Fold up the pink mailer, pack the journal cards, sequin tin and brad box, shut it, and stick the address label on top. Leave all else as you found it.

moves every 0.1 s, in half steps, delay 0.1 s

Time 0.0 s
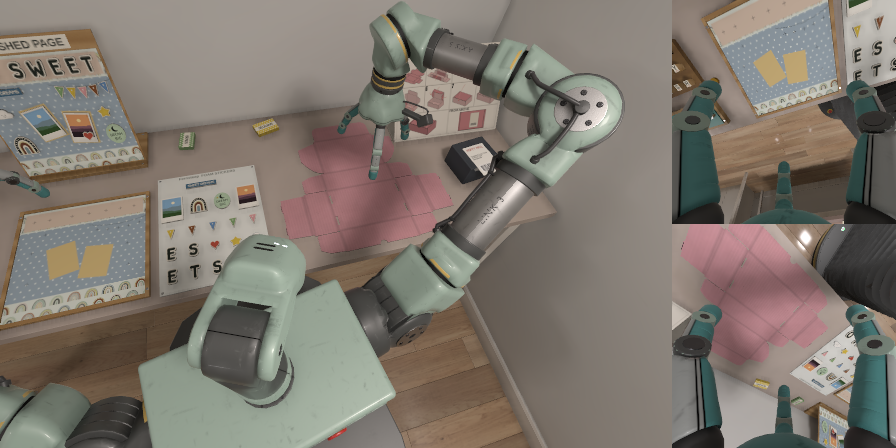C558 R527629382500600500411500455142t500418647i571541647m429541647e581568337 L349634336500600500589500545142t500582647i571459647m429459647e355592267

R501498498 L501498498
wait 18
B498495495
B494483483
B488468467
B483455455
R521502500 B481450450
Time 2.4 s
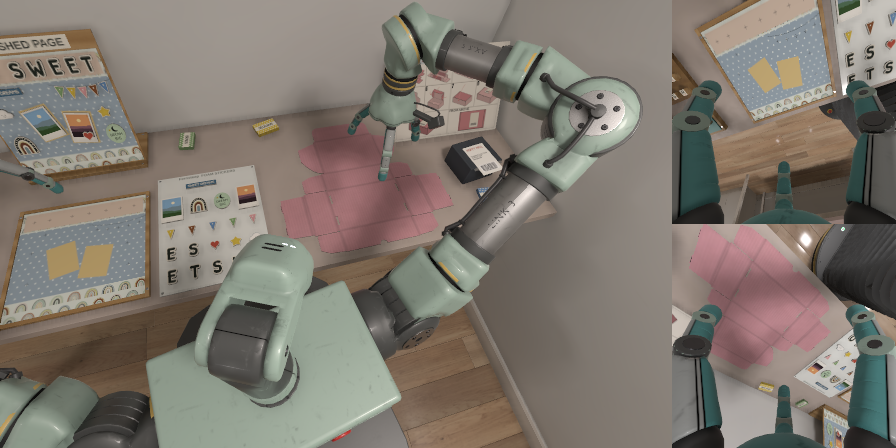C558 R536629381501600500409501459142t500418647i571541647m429541647e591569333 L356635342501600500591499541142t500582647i571459647m429459647e361592273

B482453454
B486465464
L480506493 B492481480
B497489488
B498483482
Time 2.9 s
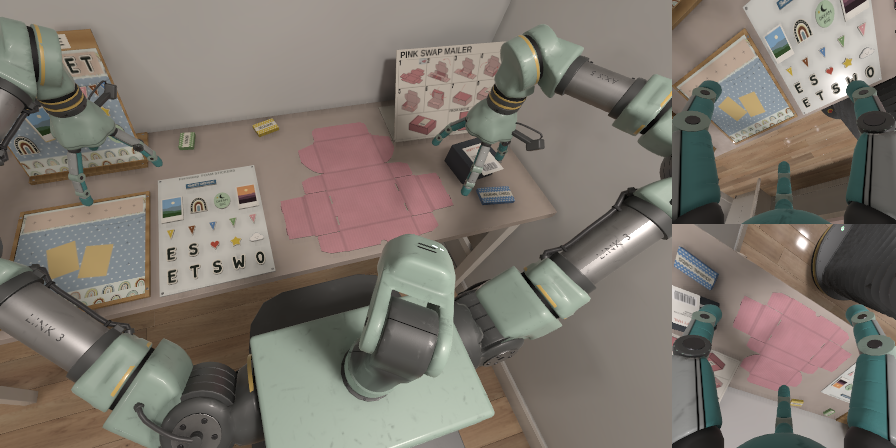C558 R579630374499600500404499472142t500418647i571541647m429541647e621568320 L396633361499600500596501528142t500582647i571459647m429459647e386592292

B495467467
B491453454
B490447450
B491451454
B493464466
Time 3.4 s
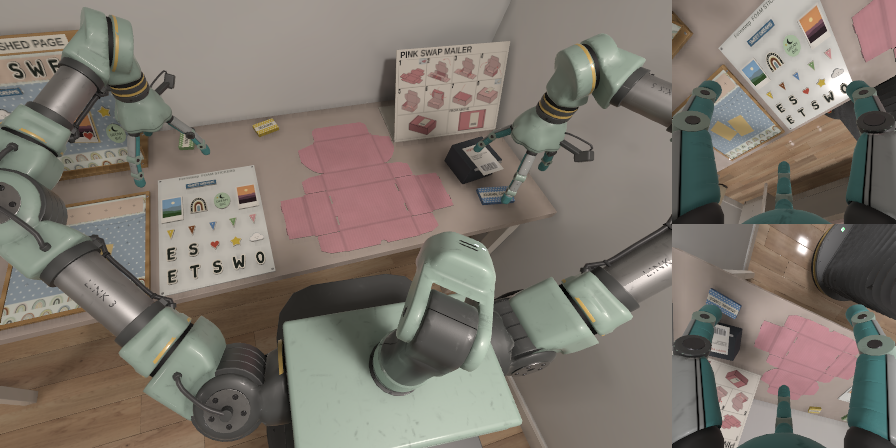C558 R607630368500600500401500483142t500418647i571541647m429541647e646569308 L423634376500600499599500517142t500582647i571459647m429459647e408591309

B496482482
hold
hold
hold
hold
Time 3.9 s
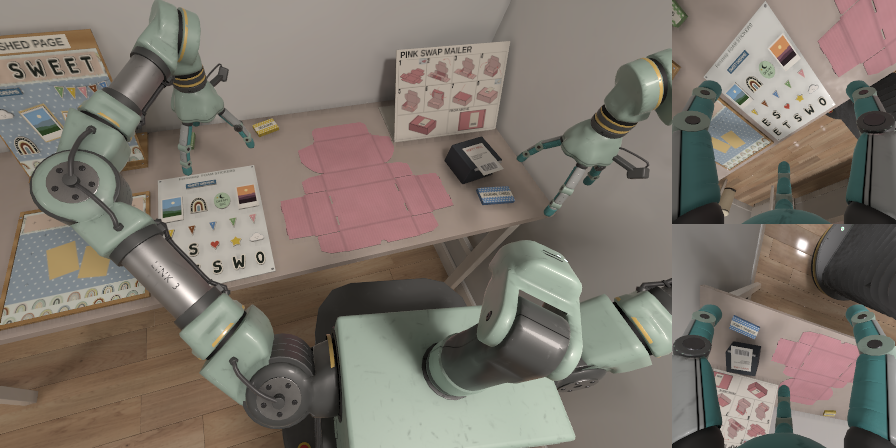C558 R620629363501600500401501489142t500418647i571541647m429541647e656568302 L437635382501600500599499511142t500582647i571459647m429459647e420592316

hold
hold
hold
hold
hold
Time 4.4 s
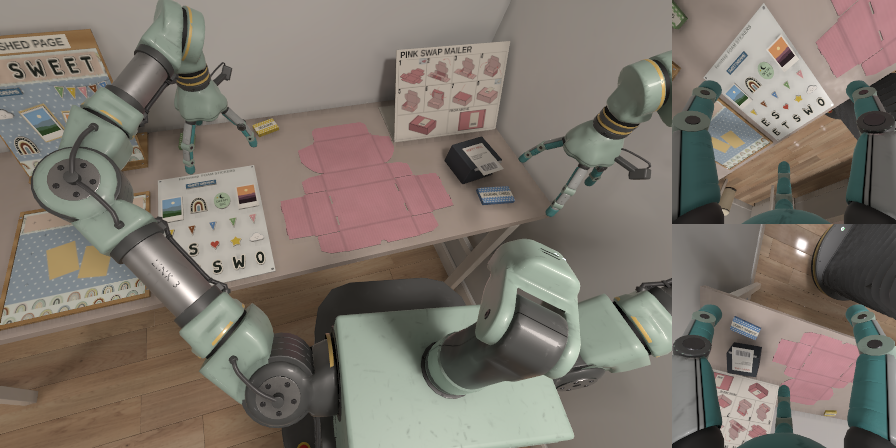C558 R623629363500600500401500490142t500418647i571541647m429541647e657569301 L440634382500600500599500511142t500582647i571459647m429459647e421592316

hold
hold
hold
Rt500507500i494497500m506497500 L533514513503462500500t500493500i494503500m506503500
Rt500512500i490494500m510494500 L566530531504424498500t500488500i489506500m511506500
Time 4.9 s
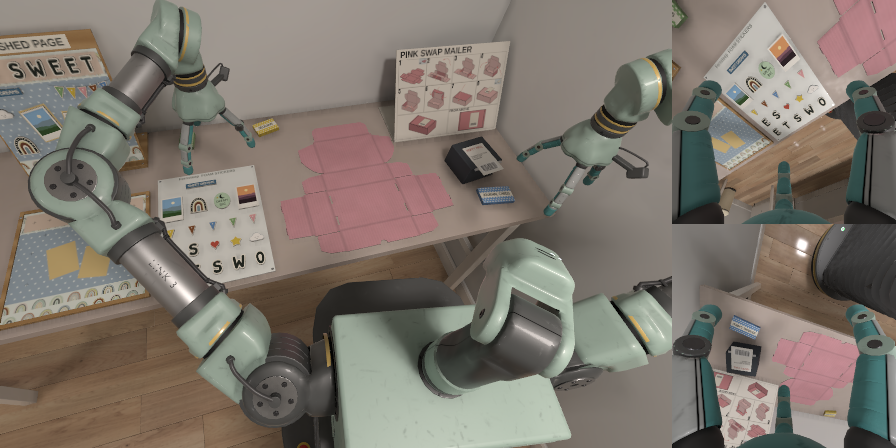C558 R622629363500600500401500489142t500418647i571541647m429541647e657568301 L439634382500600500599500511142t500582647i571459647m429459647e421592316

Rt500511500i490494500m510494500 L598546546507390495500t500489500i490506500m510506500
Rt500509499i491495499m509495499 L611552552508376494500t500491500i491506500m509506500
Rt500506500i491495500m509495500 L615552553509370492500t500494500i491506500m509506500
Rt500505500i490495500m510494500 L615552553508368491500t500495500i490506500m510505500
Rt500505500i490494500m510494500 L614552552506368490500t500495500i490505500m510505500
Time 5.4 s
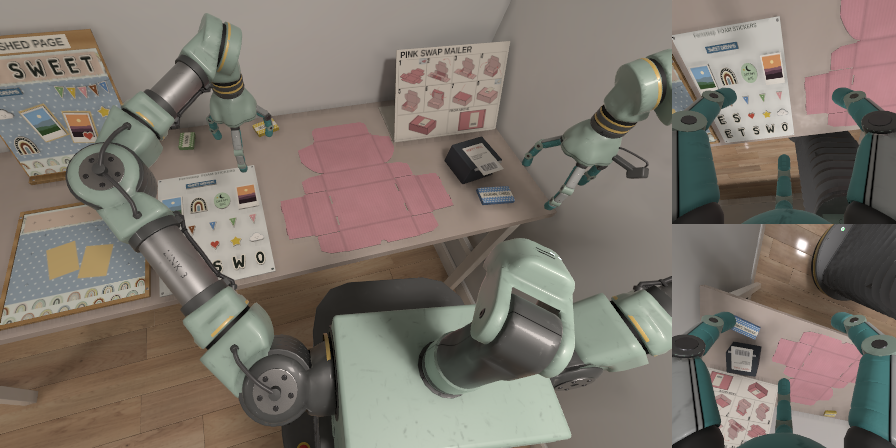C558 R622629363500600500401500490114t500434647i556532647m444532647e657568301 L456642390501600504573497568114t500566647i556468647m444468647e425599326

Rt500507500i490494500m510494500 L614554552506368487500t500493500i490505500m510505500
Rt500508500i490494500m510494500 L613554554508368485500t500492500i490505500m510506500e567566572
Rt500508500i490494498m510494498 L614554555506368484500t500492500i496502500m504502500e576570572
Rt500508500i490494494m510494494 L613554554505368483500t500492500i496503500m504503500
Rt500509500i490494489m510494489 L614554552506368481500t500492500
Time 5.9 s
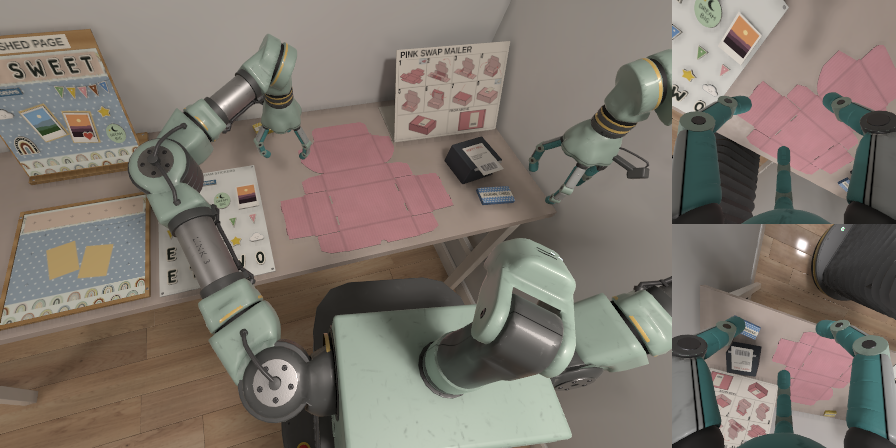C558 R622629363500600500401500490083t500445647i540523646m460523646e657568301 L479653402502599510492490599086t500556647i542475647m458475647e437610340

Rt500509500i489494488m511494488 L614554552504368480500t500501499i496502499m504502499
Rt500512493i496498494m504498494 L614552552506368478500t500491499i484509497m516509497
Rt500512489i497498496m503498496 L613552554504368477500t500498500i498501500m502501500
Rt500512487i498498498m502499498 L611554552505370476500t500497500i504498501m496498501
Rt500510494i499499499m501499499 L607562548504378474500e606554531
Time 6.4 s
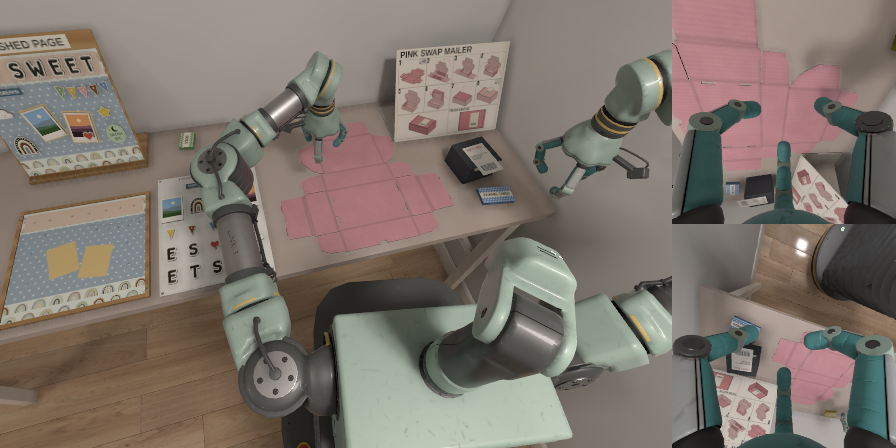C558 R622629363500600500401500490052t500462640i528516634m472516634e657568301 L501664413504599516416495555064t500546646i532481646m468481646e455622351

Rt500506499i491495495m509495495 L598574543503388476500e596548523
Rt500497502i499500500m501499500 L582592534503408479500e581550517
Rt500499498 L567606524502428483500e569562510
Rt500501498i502501502m498501502 L545592513502454489500e546554505
Rt500506497i492495496m508496496 L527560505501472493500e533538502
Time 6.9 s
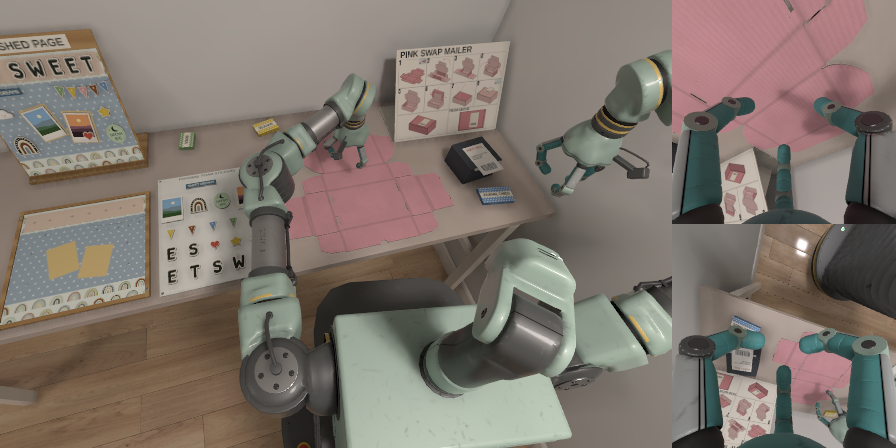C558 R623630363500600500401500489042t500468635i524514632m476513632e657569301 L520680422505598521401508485076t500546646i539477647m461477647e473633355

Rt500499500i501500501m499501501 L510528501
Rt500500499i503502501m497502501
Rt500499500
hold
hold
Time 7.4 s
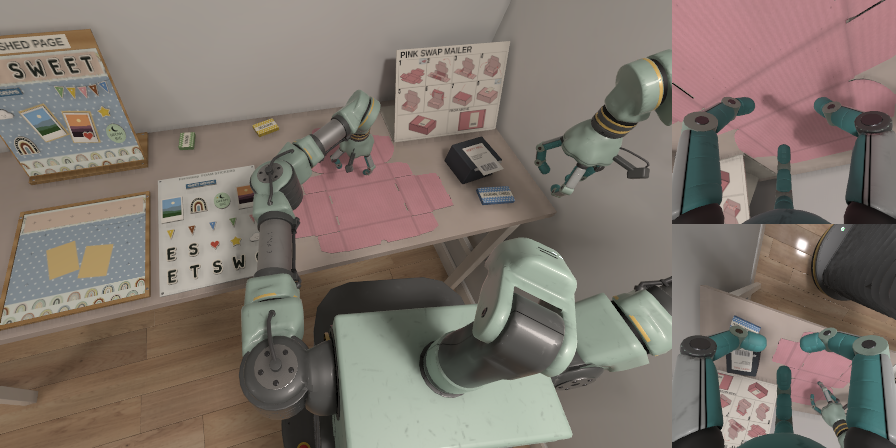C558 R622629363500600500401500490041t500471632i525514632m475514632e657568301 L524688423505598522404511473076t500546646i539477647m461477647e476638356

hold
hold
R495494496 L497496495
L497494495
hold
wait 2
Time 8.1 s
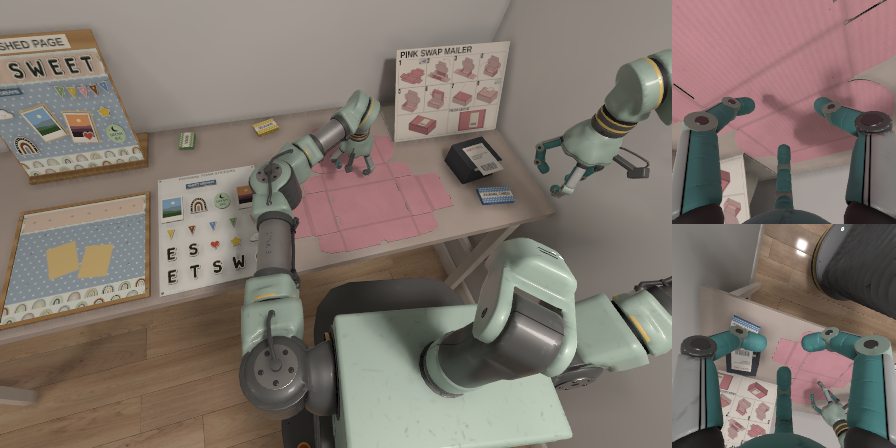C558 R622629363500600500401500490043t500471633i525515632m475515632e657568301 L524688423506597522404511474076t500546646i539477647m461477647e476638356

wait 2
R502496494
R507496492502502501500
R515498489503506503500
R523498486503508505500
R531500482503510505500
R537502479503510508500
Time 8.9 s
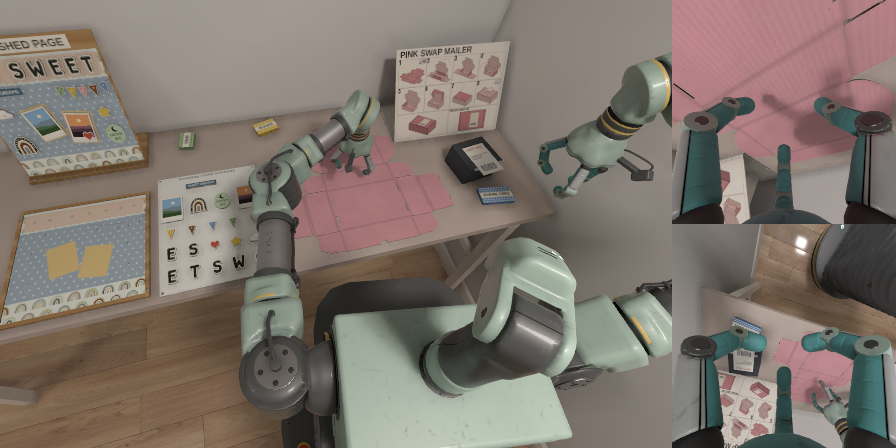C558 R624629362499600501400499492043t500471633i525515632m475515632e659569299 L524688423506597522404511474076t500546646i539477647m461477647e476638356

R541506477503512508500e532526467
R544510474505514510500e537532461
R546514471505514512500e540538458
R546518469505514515500
R545526467504514517500
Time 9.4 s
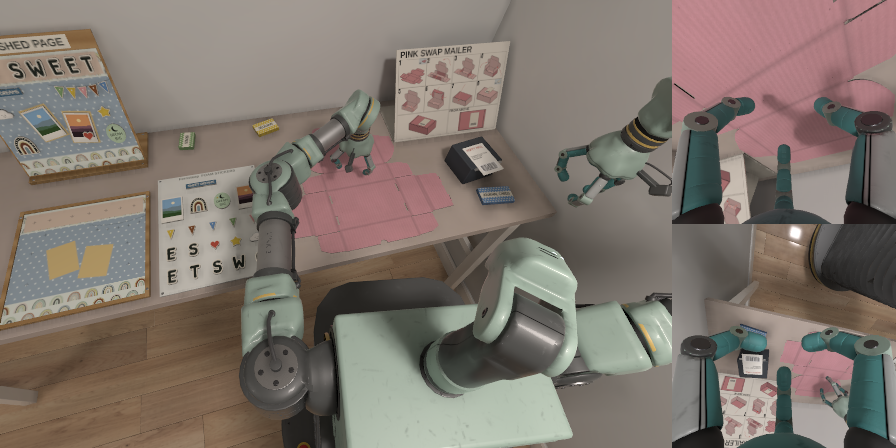C558 R632631358492600504400492500043t500471633i525515632m475515632e666575291 L524688423506597522404511474076t500546646i539477647m461477647e476637356

R539532468503514518500
R534540471503512521500
R522546474503508521500
R513552479503506524500
R502556483501502523500e539598489
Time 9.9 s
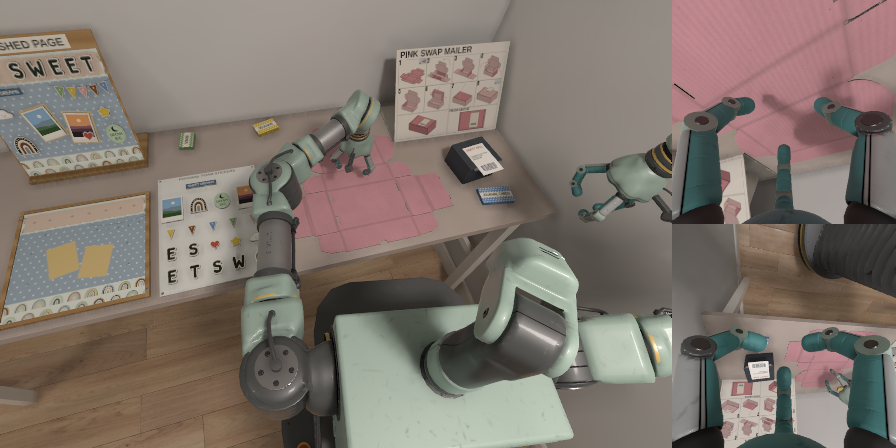C558 R640638352479597508403479508043t500471633i525515632m475515632e676590282 L524688423506597522404511474076t500546646i539477647m461477647e476637356

R488558489503500524500e536606502
R474560496501494523500e531610516
R459558504501490523500e526610528 L497496497
R447556509501486523500e518608543
R432550514503482521500e511602557
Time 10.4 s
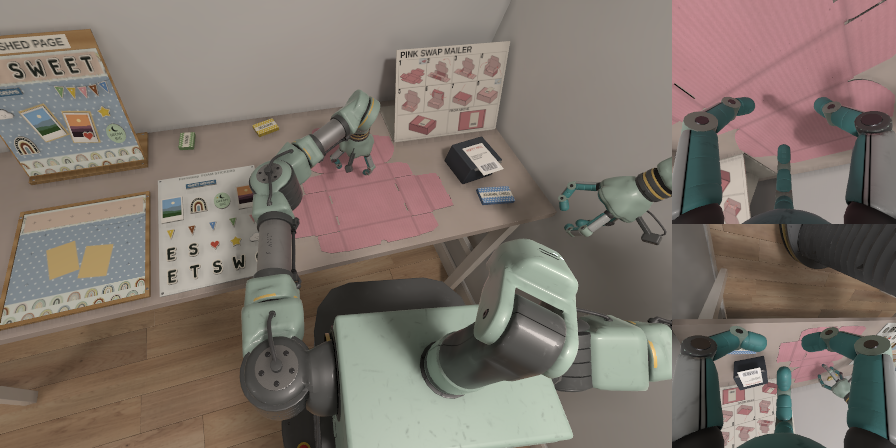C558 R638649351463593509407463507043t500471633i525515632m475515632e683610281 L524688423506597522404511474076t500546646i539477647m461477647e476638356

R419544519504478517500e502598574
R408534523504474514500e492592588
R401526525505470510500e484578600 Le506500502
R395516525508468507500e477564605
R391508521509466502500e468540613
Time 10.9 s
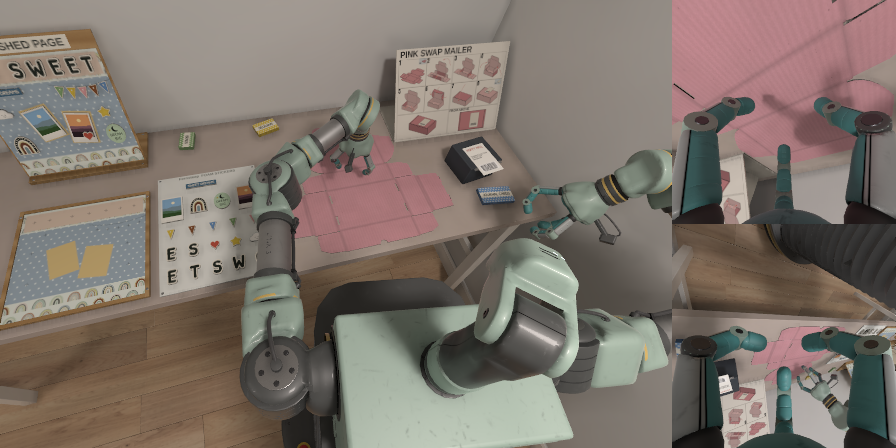C558 R622658355452587505413452493043t500471633i525515632m475515632e684629294 L524687423506597522404511474076t500546646i539477647m461477647e475637355

R387500520510464498500e460524619
R390492516511462494500e454508616
R395486514513464488500e452490612
R400482508515464486500e447474605
R408480505516466482500e443462599 Le507498501
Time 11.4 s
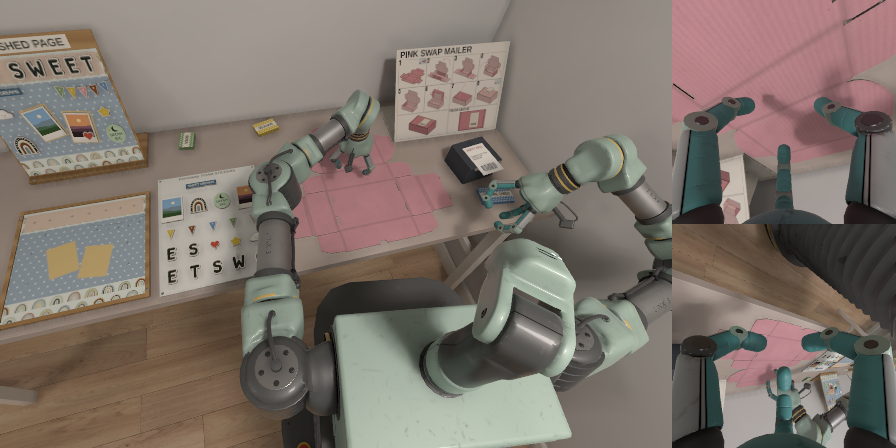C558 R601659359453588498417454469043t500471633i525515632m475515632e676634316 L524688423505597522404511474076t500546646i539477647m461477647e475638356

R415478500517468480500e439452590
R423478499518470476500e437440583
R432476499518472476500e440436572
R442476497520474475500e440432562
R450476496520478475500e442428551
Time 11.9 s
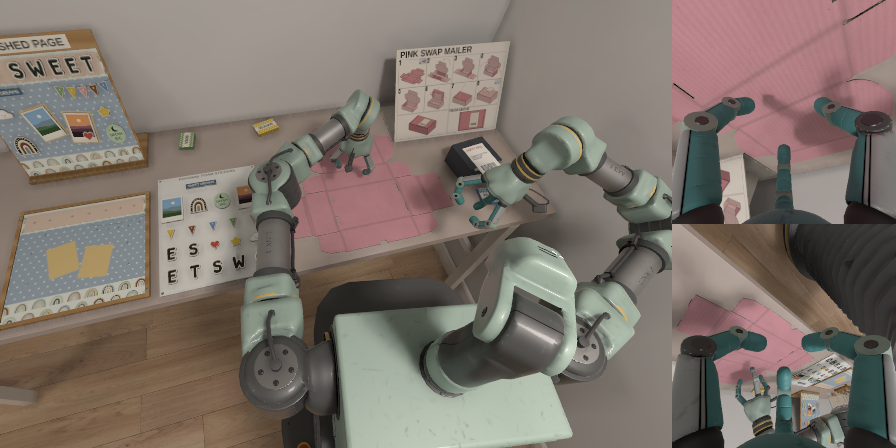C558 R585656360466594499421471446043t500471633i525515632m475515632e665624334 L524687423506597522404511474076t500546646i539477647m461477647e475637356

R459478496520480475500e445428542
R464480495517484475500e446428535
R471482496515486476500e449434527
R479482497516488479500e457440518
R483482498514490481500e461446514
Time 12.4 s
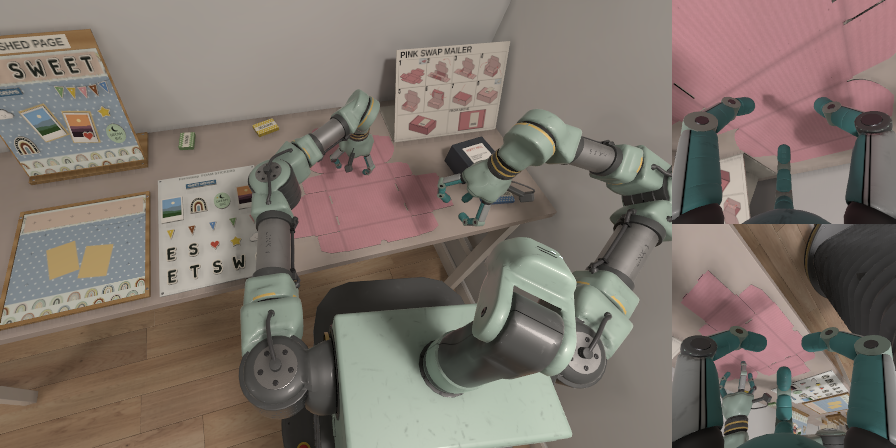C558 R577652360482598507426492434043t500471633i525515632m475515632e654610342 L524687423506597522404511474076t500546646i539477647m461477647e475637356

R487484497513492482500e468452509
R489486498510494485500e472460507
R491490498509496489500e478468504
R493492499507496492500
R496494499
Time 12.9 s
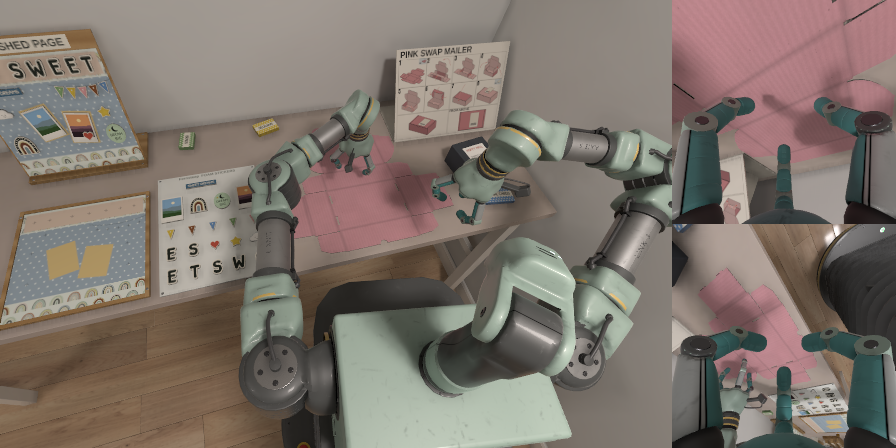C558 R575650361493599515429506429043t500471633i525515632m475515632e648600344 L524688423506597522404511474076t500546646i539477647m461477647e475637356

hold
hold
R472534499 L500518500
R442572502 L500540500
R417608504 L500554500502498501500
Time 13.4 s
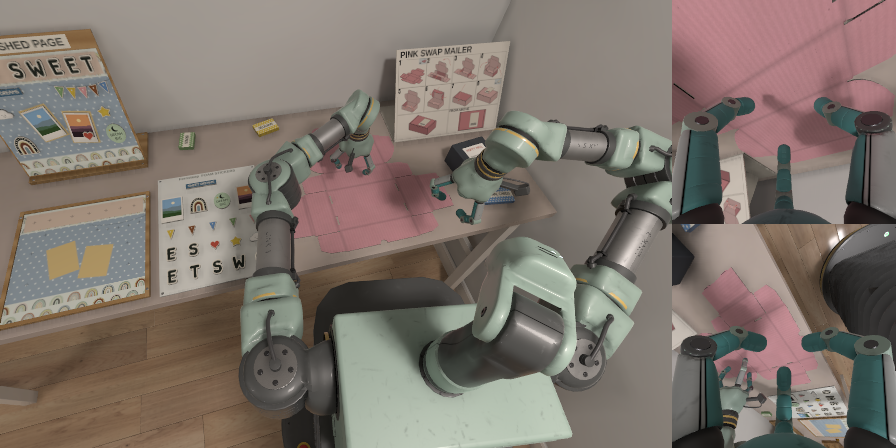C558 R575650361495598517430508429043t500471633i525515632m475515632e647598344 L524688423506597522404511474076t500546646i539477647m461477647e476637356

R407618506501500498500 L497558500
R405620505 L498554499
R407620503 L500550497
R408620502 L500536497
R408622505 L497534497500500500500
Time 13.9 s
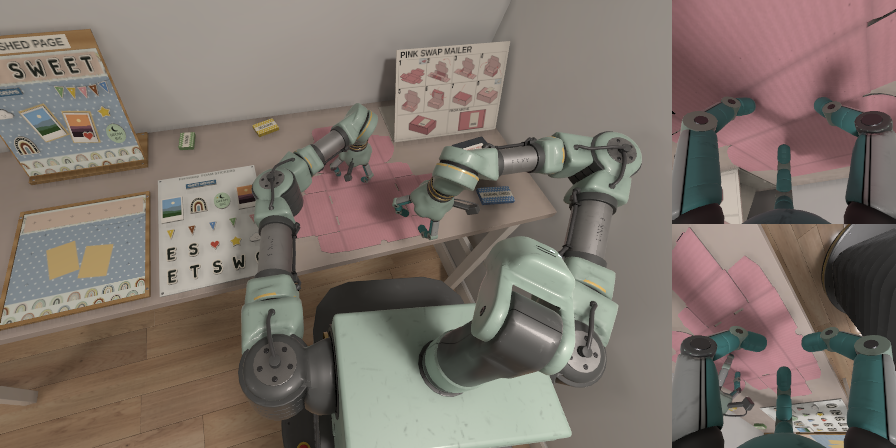C558 R559670362496599517430509429043t500471633i525515632m475515632e629610359 L524697423505597522404511473075t500546646i539478646m461477647e477643355

R411618507 Lt500500501
R417610510500498500500 Lt500500501i502500502
R438580507
R462550504 Li503500502
R483522501
